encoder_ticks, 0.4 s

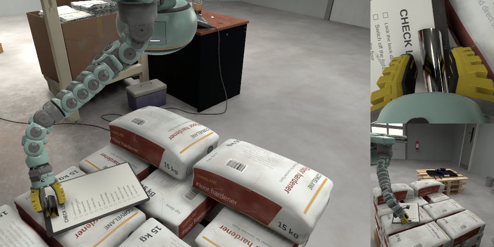R joints 64 20 -14 2 21 -21 94, 672 -196 690, 43 35 -84, 61 -79 -1, 44. Torso joints 529. Camera 1286 340 1412, -84 -14 -52, -17 99 0
2774,2270,1889,2069,2285,1805,3113,44,529

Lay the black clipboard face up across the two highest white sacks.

2783,2267,1884,2071,2274,1808,3110,1,529
